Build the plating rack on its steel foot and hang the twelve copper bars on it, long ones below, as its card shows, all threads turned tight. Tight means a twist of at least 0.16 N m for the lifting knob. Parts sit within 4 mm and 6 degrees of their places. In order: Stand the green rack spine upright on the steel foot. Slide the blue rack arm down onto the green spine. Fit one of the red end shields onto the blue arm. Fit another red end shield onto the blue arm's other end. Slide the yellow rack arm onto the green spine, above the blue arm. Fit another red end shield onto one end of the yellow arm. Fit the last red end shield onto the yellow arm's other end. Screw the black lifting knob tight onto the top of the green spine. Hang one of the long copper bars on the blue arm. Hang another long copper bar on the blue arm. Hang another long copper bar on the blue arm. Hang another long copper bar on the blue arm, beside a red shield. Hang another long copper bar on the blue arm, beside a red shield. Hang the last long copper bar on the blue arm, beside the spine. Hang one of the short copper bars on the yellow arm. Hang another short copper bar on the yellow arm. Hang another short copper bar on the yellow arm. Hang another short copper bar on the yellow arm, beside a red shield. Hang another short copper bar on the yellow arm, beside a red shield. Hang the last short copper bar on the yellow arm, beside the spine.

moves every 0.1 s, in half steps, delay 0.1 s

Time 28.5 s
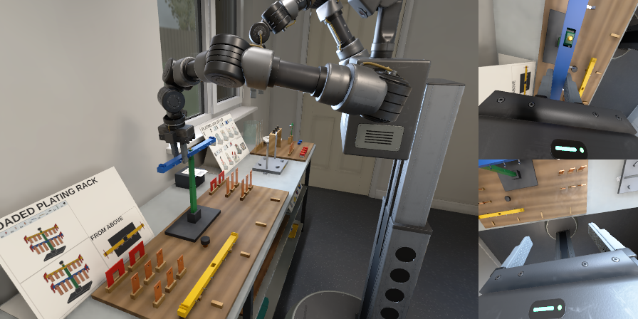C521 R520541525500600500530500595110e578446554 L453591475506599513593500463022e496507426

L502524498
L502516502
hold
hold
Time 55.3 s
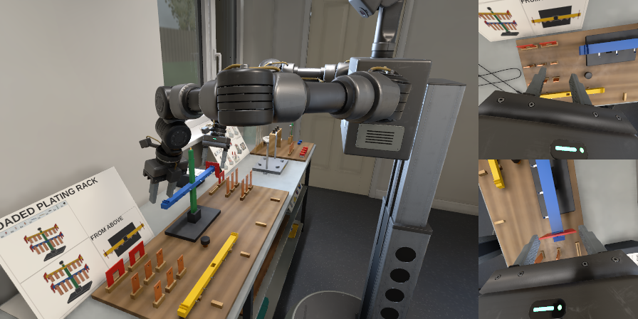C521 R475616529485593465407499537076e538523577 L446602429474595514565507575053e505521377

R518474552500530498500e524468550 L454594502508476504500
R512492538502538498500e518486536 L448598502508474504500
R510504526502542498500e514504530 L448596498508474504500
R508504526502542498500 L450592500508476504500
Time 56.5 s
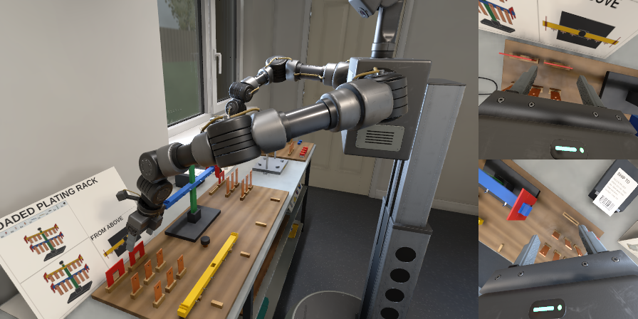C521 R483612550470594486458500591076e547519595 L427638430466593514538500593078e500546394

R520498546502542498500
R522498548502540498500
R520498546502534498500
R520496542502528498500
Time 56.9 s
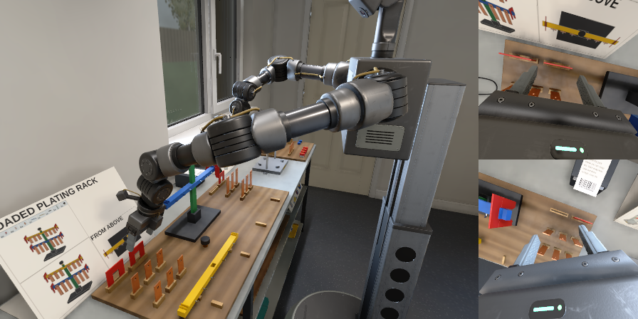C521 R487612559468595496486499599076e550519599 L427638430466593514538500593078e500546394

R514496534502520498500
R510496524502514498500e506488506
R506498512
hold
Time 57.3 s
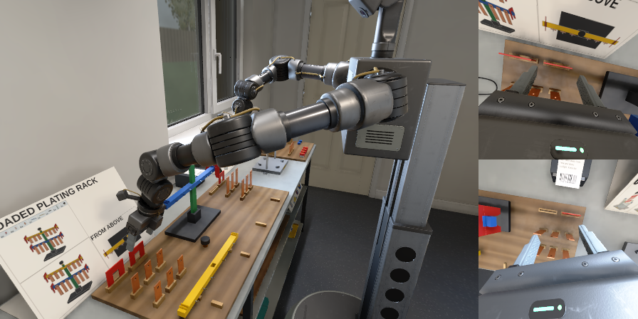C521 R490611566469595502501498600076e552518602 L427638430465593514538500593078e500546394

hold
hold
hold
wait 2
L494516502500498502500
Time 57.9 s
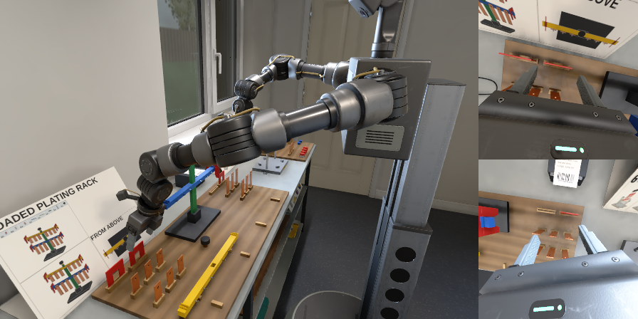C521 R490611567470595503502498600076e552518602 L427638430465593514538500593078e500546394

L488534504
L482550508
L480554508500500502500
L482548508
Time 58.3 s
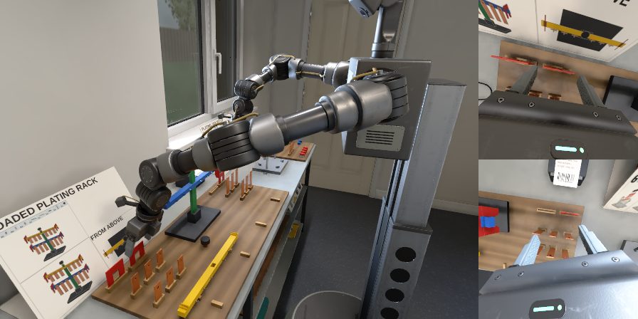C521 R490611567470595503502498600076e552518602 L424645431465593514537500593078e500551399

L488534504
L494516502
hold
hold
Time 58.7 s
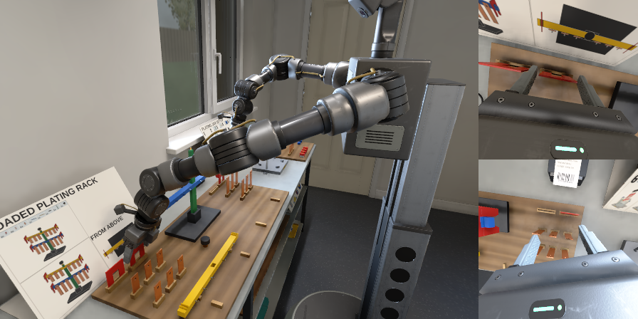C521 R490611567470595503502498600076e552518602 L422651432464592514537500593078e500557407

L500500500
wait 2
L500500500500500500460
L500500500500500500460
L500500500500500500460
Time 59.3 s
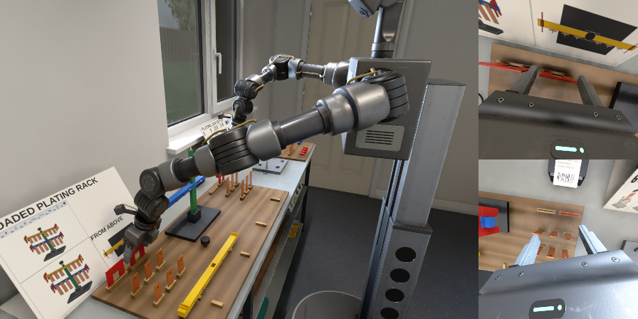C521 R490611567470595503502498600076e552518602 L422651431464592514537500593077e500557408

L500498500500500500460
L500498500500500500490
L500498500500500500490
L502500500500500500490
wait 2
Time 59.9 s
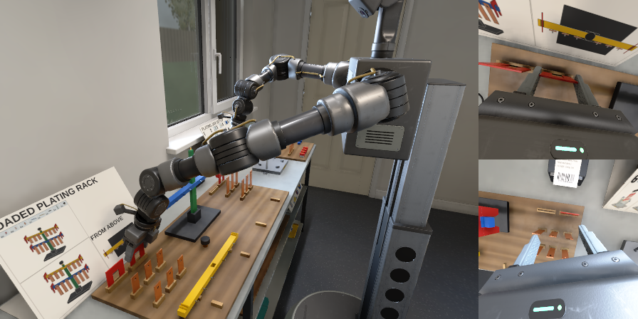C521 R490611567470595503502498600076e552518602 L422651431464592514537500593063e500557408

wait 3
L500480500
L500460500500502500500e496464472
L506438502500514500500e492446456
L512430506500526500500
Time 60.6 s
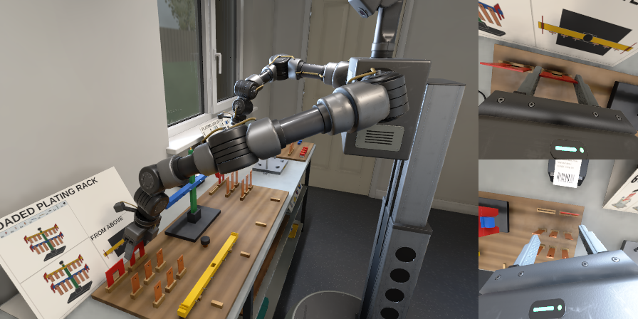C521 R490611567470595503502498600076e552518602 L422648432464592514537501593063e500554405

L516432506500536500500
L518442508500542498500
L518450510500544498500
L518454512500544498500
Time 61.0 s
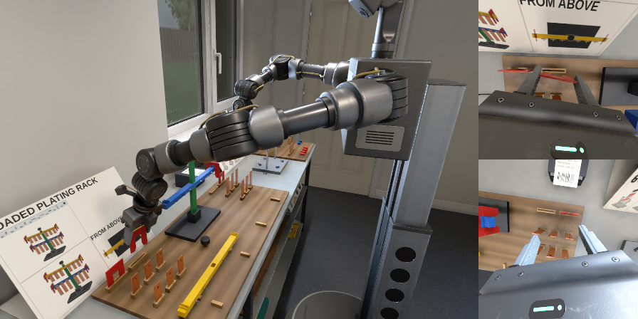C521 R490611567470595503502498600076e552518602 L425635433468592521556501583063e499544396

L518454510500544500500
L520454510500544500500
L520456510500542500500
L520456512500544500500
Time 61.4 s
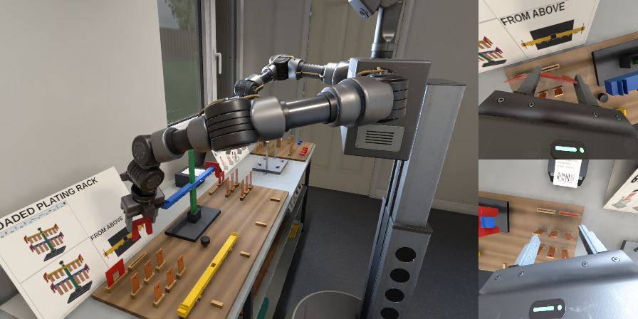C521 R490611567470595503502498600076e552518602 L428626435475592529578501562063e499537393

L520458512500544498500
L520458512500544498500
L520458514500542500500e496460510
L522460514500542500500
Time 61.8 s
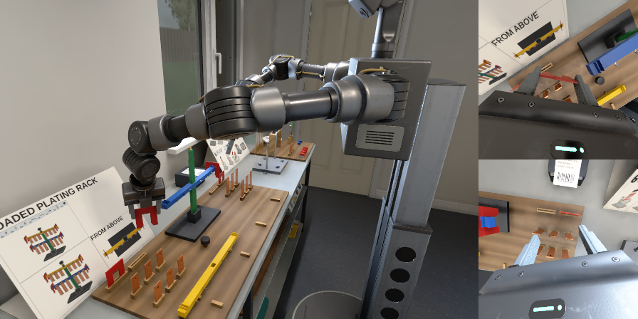C521 R490611567470595503502498600076e552518602 L432618437486592535593501536063e498530393

L524460516500544500500
L522462518500544500500
L522462522498544500500
L524466524498542498500
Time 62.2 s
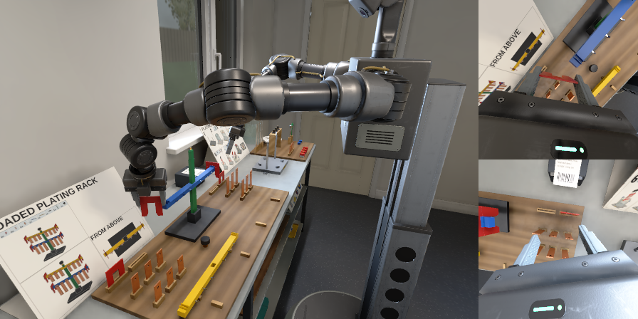C521 R490611567470595503502498600076e552518602 L436610440496592538600501508063e498523396

L526470528500542498500
L524474528500540500500
L522482530500536500500
L520488532500530500500
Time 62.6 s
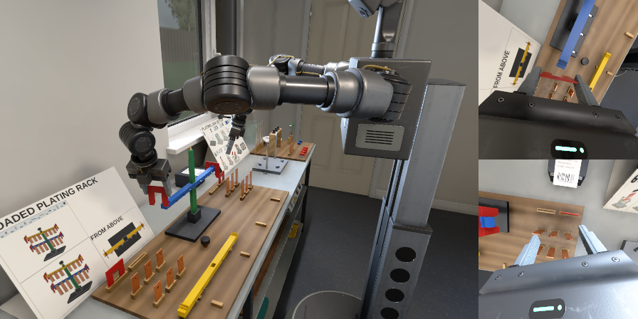C521 R490611567470595503502498600076e552518602 L441604445507593537598501480063e496518402

L516496528500522500500
L512500524500514500500
hold
hold
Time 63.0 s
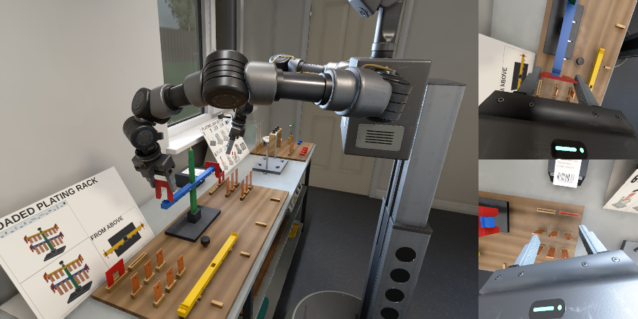C521 R490611567470595503502498600076e552518602 L444603450513593535593501464063e496516408

L500500500500500500500
hold
hold
hold
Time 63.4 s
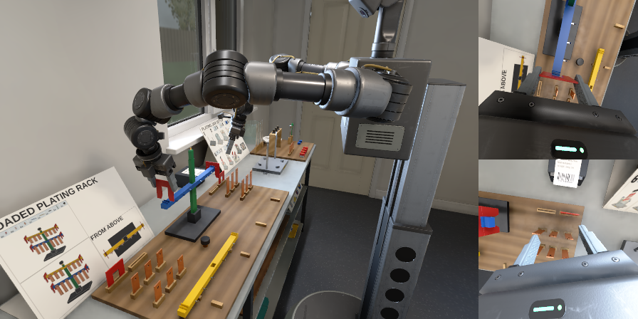C521 R490611567470595503502498600076e552518602 L444603451513593535593501463063e496516408

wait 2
L500514500
L500532502502500500500
L500550502
L500556502
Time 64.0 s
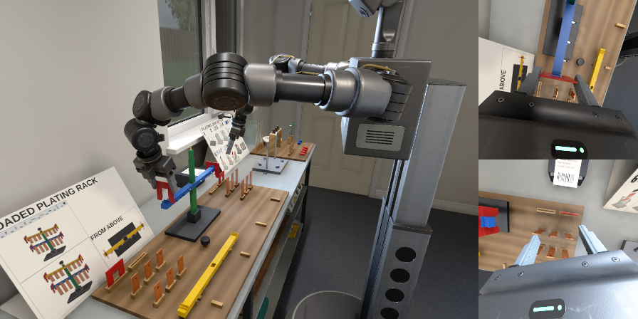C521 R490611567470595503502498600076e552518602 L444606451514592536593501463063e495518409

L500548500
L500536500
L500526498
L500518500
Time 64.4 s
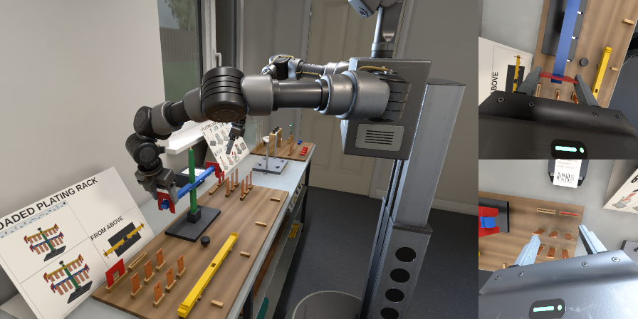C521 R490611567470595503502498600076e552518602 L444615452514592536593501463063e495525410

L502510500
hold
hold
L500500500
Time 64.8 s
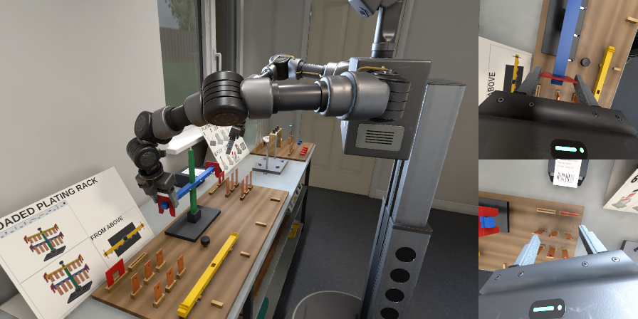C521 R490611567470595503502498600076e552518602 L444618452513592536593501463063e495527411

hold
hold
L500500500500500500513
hold
hold
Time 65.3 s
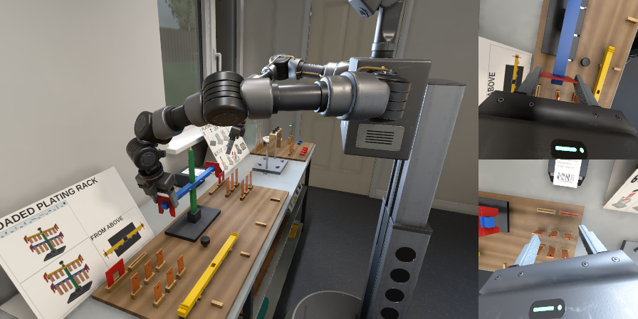C521 R490611567470595503502498600076e552518602 L444618452513592536593501463063e495527411

hold
hold
hold
L496488488
L494478472
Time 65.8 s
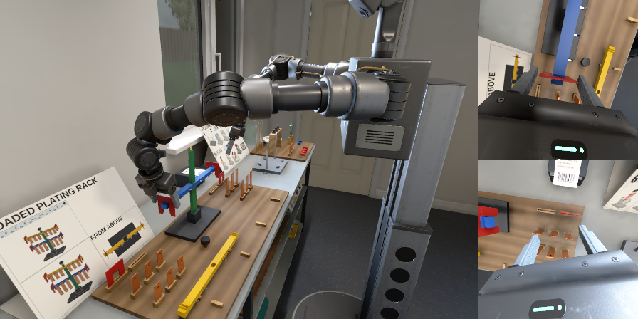C521 R490611567470595503502498600076e552518602 L444618451514592536593501463076e495527411

L498472448498500500500
L509482432496500500500e506488452
L533514426494500502500
L557546428490500504500
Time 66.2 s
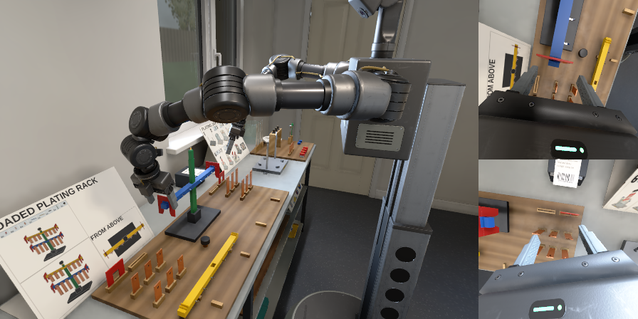C521 R490611567470595503502498600076e552518602 L445614441513593535593501463076e495524405

L571566429488500504500
L573566429488500504500
L573566427488500504500
L571564427486500506500
